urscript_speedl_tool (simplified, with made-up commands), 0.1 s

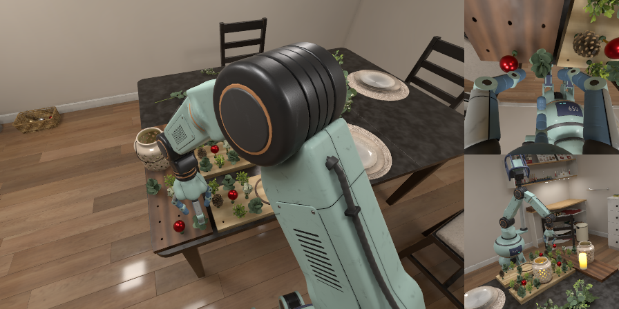R -107 605 306, 11 97 -23, 99 -14 -9, 60, tips 0 -38 147, 33 19 146, -33 19 146. Base. Head -18 48. Camera 736, 0 74 67, 100 0 0

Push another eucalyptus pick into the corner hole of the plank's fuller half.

speedl(in_tool([0.000, 0.000, 0.000, 0.00, 0.00, 0.00]), a=5)
rq_move(148)
set_thumb([0.000, 0.000, 0.000])
set_index([0.000, 0.000, 0.000])
set_middle([0.000, 0.000, 0.000])
set_base([0.000, 0.000, 0.00])
set_head([0.00, 0.00])
